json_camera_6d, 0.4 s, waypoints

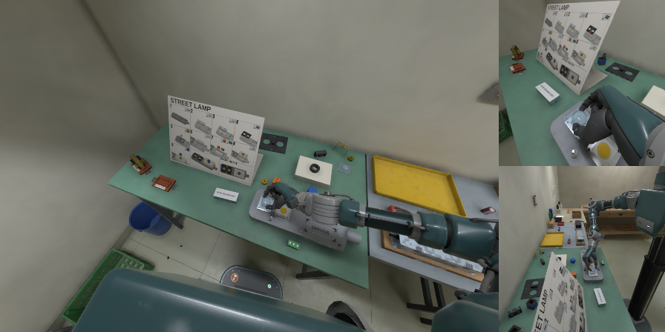R 67 132 623, -57 54 62, -17 -82 55, 15, tips 15 27 124, 15 69 125, 6 45 62, -10 43 56, -22 42 51. Base. Camera 1511, 0 -57 -82
{"arm": {"position": [0.067, 0.132, 0.623], "rotation": [-0.803, -0.207, -0.559, -0.173, -0.816, 0.551], "gripper": 0.015, "thumb": [0.015, 0.027, 0.124], "index": [0.015, 0.069, 0.125], "middle": [0.006, 0.045, 0.062], "ring": [-0.010, 0.043, 0.056], "little": [-0.022, 0.042, 0.051]}, "base": [0.000, 0.000, 0.000]}

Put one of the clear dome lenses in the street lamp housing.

{"arm": {"position": [0.067, 0.137, 0.631], "rotation": [-0.798, -0.218, -0.561, -0.164, -0.818, 0.551], "gripper": 0.000, "thumb": [0.016, 0.042, 0.120], "index": [0.017, 0.054, 0.121], "middle": [0.007, 0.045, 0.063], "ring": [-0.010, 0.043, 0.056], "little": [-0.021, 0.041, 0.051]}, "base": [0.000, 0.000, 0.000]}
